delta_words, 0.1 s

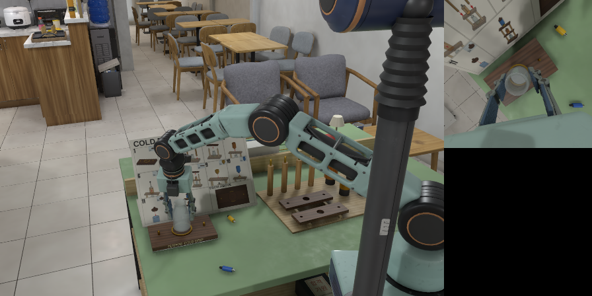R -149 717 1076, 3 97 25, 99 0 -11, 55. Base. Camera 805, -1 41 91, 100 2 0

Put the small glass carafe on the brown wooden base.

R left 1 down 5 away 1 tipaway 0 close 8 B500500500
